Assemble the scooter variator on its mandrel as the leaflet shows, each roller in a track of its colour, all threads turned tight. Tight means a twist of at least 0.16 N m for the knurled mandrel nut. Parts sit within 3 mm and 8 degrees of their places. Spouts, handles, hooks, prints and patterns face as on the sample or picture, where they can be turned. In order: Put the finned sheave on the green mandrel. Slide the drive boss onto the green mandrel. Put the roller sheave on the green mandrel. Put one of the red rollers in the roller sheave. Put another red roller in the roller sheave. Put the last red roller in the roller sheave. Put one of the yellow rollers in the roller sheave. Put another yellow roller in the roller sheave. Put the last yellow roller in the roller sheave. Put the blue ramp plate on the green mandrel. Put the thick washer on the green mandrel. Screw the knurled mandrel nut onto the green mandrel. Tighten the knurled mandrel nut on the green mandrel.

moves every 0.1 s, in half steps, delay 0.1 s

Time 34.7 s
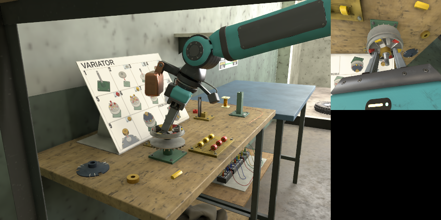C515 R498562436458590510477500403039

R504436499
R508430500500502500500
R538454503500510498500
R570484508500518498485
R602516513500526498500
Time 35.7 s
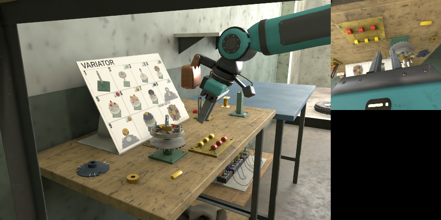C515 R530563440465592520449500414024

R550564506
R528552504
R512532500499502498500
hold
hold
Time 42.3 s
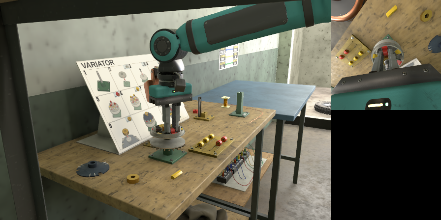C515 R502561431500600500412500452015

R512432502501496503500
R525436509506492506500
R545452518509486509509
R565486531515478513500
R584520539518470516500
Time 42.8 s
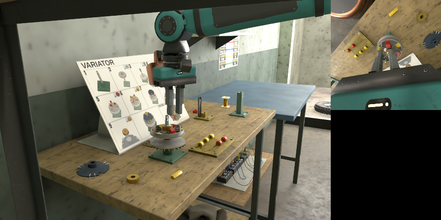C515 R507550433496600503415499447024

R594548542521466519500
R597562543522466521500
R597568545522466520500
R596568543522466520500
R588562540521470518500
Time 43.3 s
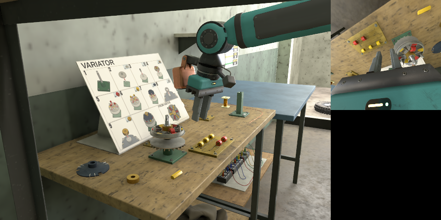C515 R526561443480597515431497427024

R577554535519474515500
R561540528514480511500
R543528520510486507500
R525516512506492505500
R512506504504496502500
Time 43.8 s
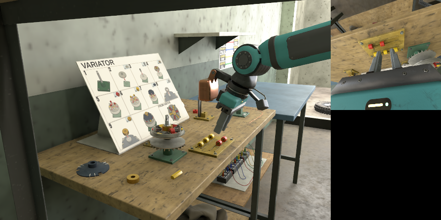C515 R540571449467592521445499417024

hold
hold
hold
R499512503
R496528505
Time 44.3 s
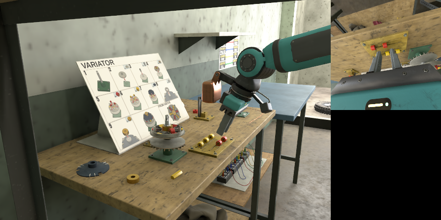C515 R541572449467592522446500416024

R496538505
R495538503
R498532501
R500526500
R501514502
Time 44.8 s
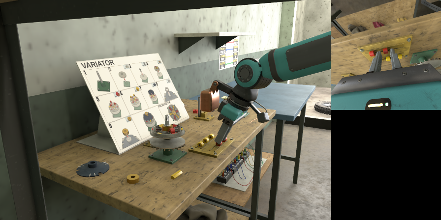C515 R540581450467592522446500416024

hold
hold
R502498499
hold
hold
R502498499500500500486
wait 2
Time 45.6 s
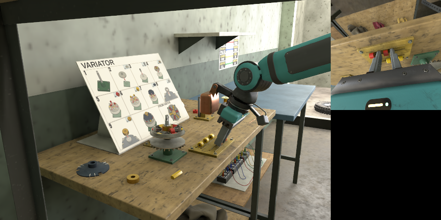C515 R540581450467592522446500416012

hold
R502486499
R499464498
R482440495498494497500
R455422486495484489500
R429418479494476483500
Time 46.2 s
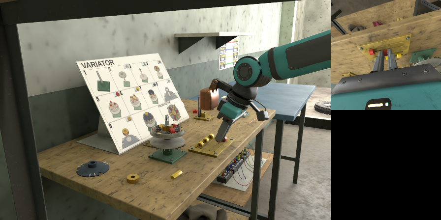C515 R537573449468593520448501414012

R412418474494470478500
R405420472494466476500
R401422471492466475500
R400422471492466475500
R399422469491466476500
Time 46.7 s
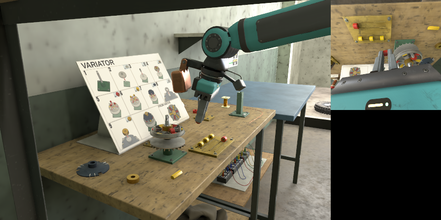C515 R516556444482598509470504405012

R398430469491466478500
R395444469490464476500
R407478472491468477500
R428522478493476483500
R457550486495484490500
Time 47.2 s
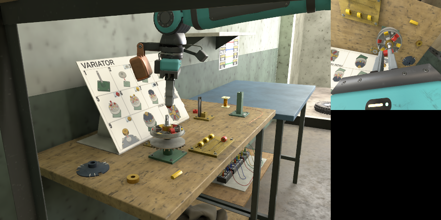C515 R496548438498600501494501400012

R479554491498492496500
R494538496
R500520498
R502508498500500500500
hold
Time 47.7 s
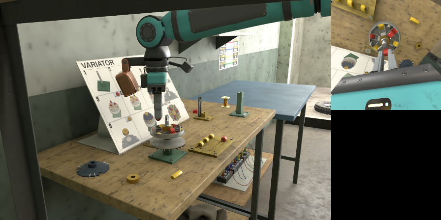C515 R493556437500600500498500400012

hold
hold
R500506500
R500518500
R500524500
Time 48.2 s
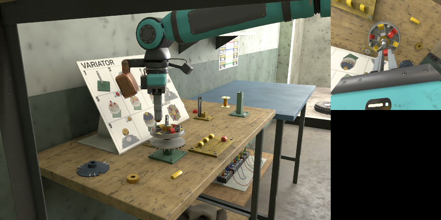C515 R493557437500600500498500400012

R502526500
R502520498
R502514496
R502510496
R502510498
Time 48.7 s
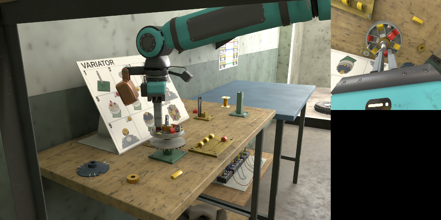C515 R493562437500600500498500400012

R502508500
R502506500
R502504498
hold
hold
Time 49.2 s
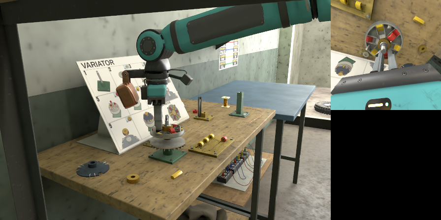C515 R493564437500600500498500400012

hold
hold
R502498500500498500503
hold
R502486498
R502466498
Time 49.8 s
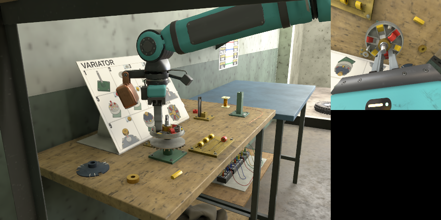C515 R493563437500600500499500400015

R504444500500502502500
R508430502
R520428506502506504500
R538436511502510508500
R563458522504518514509
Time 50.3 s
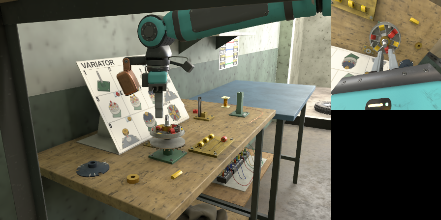C515 R494552437499600500497500400015

R589490532505526518500
R607520541508532522500
R616538543509534523500
R617546544508534525500
R618548544509534525500
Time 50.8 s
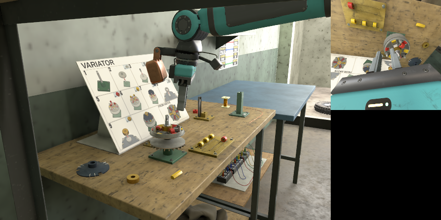C515 R517554446483598507474502404024

R618550544509534525500
R618550543510534524500
R610550541509532522500
R597550535508528518500
R574550527505522515500
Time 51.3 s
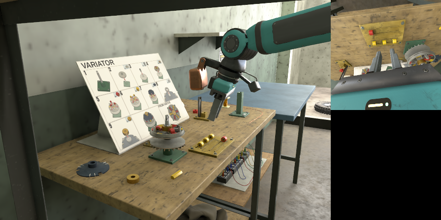C515 R539564455470594517453501412024

R547548517
R524536509502506503500
R509520504
hold
hold
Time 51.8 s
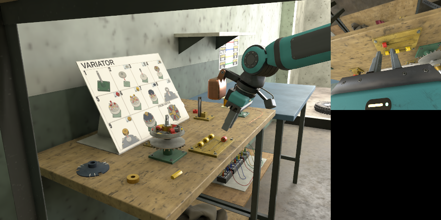C515 R546572458467592521446500416024

hold
R499514503
R498528504
R496540505
R498540504
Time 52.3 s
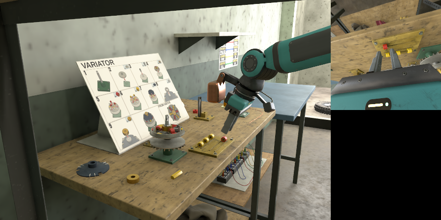C515 R546576458467592521446500416024

R498532501
R498524501501502502500
hold
hold
hold
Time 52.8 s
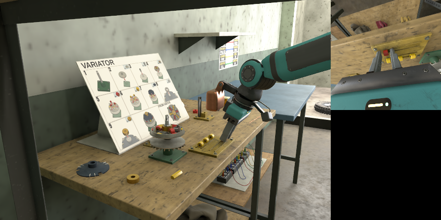C515 R545581459466592522445500416024

hold
R502498499500500500486
hold
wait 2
R500488500
R496468498497504499500
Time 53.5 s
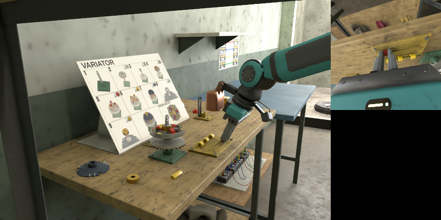C515 R545581459467592522445500416012

R488454493494514499500
R475452488492528498500
R464458483489538498500
R459464483488544497500
R457466484487546498500
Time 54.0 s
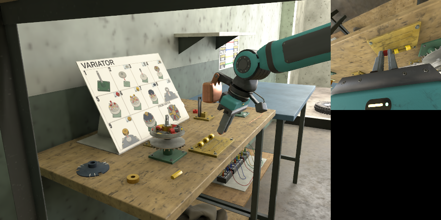C515 R539572456472593522430496429012

R458468483489546497500
R458468482487546497500
R457468480487544498500
R457468482487544498500
R456466480488544498500
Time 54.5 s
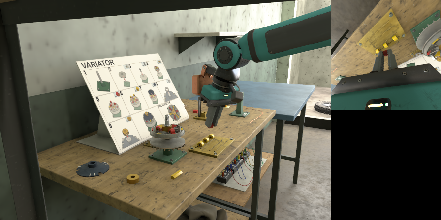C515 R531566453481596521411493454012

R458468482486546498500
R456468481486546497500
R457468482486546498500
R457468482486544497500
R458468481486544498500
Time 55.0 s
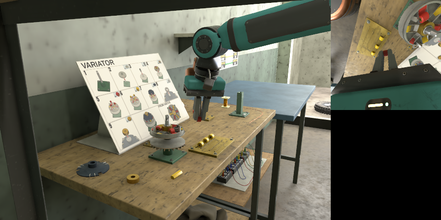C515 R521560449490598517401492488012

R457468482486546497500
R456468481486546498500
R457468482486546497500
R457470481488544497500
R457472480487544496500
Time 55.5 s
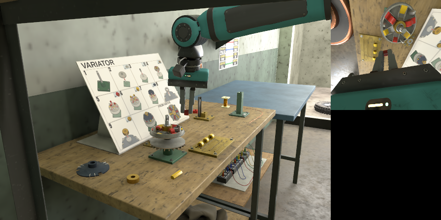C515 R512553445496600509403495522012

R460482482487542497500
R463498483489538498500
R471516486490530498500
R482528491493520499500
R493530495
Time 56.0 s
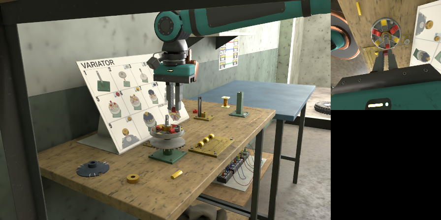C515 R503552442500600501413500549012

hold
hold
hold
hold
R501510497500504500500
R501520497500506500500
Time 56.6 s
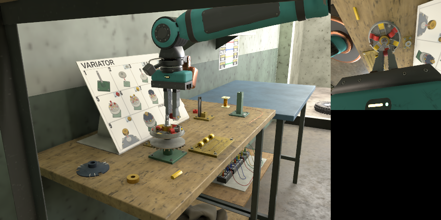C515 R503556442500600500414500552012

R501526497
R502524499
R500520500
R500516500
R500512500
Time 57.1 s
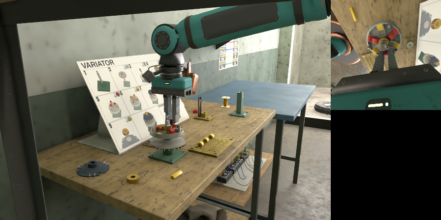C515 R502561442500600500416500554012

R502510499
R502508499
R502506499
hold
hold
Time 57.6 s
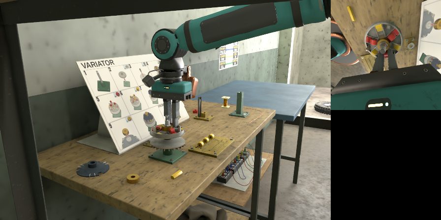C515 R502564442500600500416500553012

hold
R502498499501500502503
hold
R502494499
R502472499
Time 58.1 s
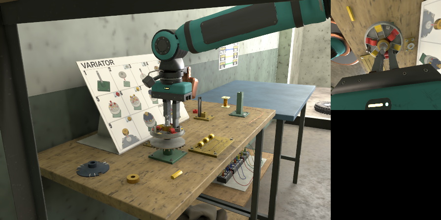C515 R502564442500600500416500553015

R503450498502496499500
R510440501504484500500
R517446501508470502509
R524462505511460503500
R527478504514454504500
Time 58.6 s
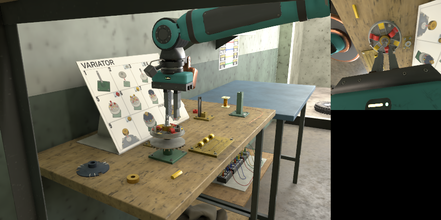C515 R504554442499600503410498544024

R527492506514454502500
R525498506516454503500
R526500505516454504500
R526504505515452503500
R527504504515452504500
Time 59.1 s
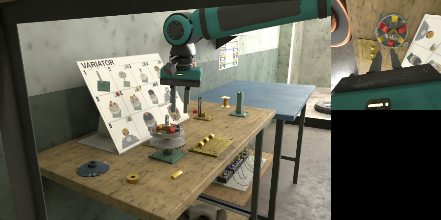C515 R510553444493599513400493506024

R526508504514454503500
R526506504514454504500
R526508506514454503500
R525508506514454502500
R525508506514454503500
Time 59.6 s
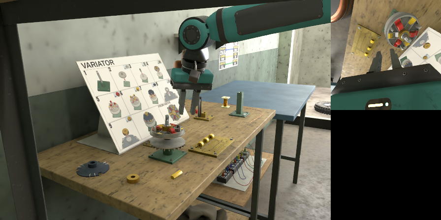C515 R514555445486597519404492474024

R525510506513454504500
R526512506514454503500
R526516506514454502500
R527520506514454503500
R527524506514454504500
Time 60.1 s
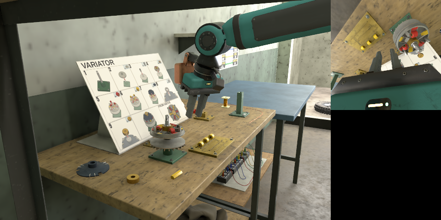C515 R520559446476594523421495439024

R526530505515454504500
R524538506513458503500
R523546503511462503500
R517548501507472502500
R511544501506484501500
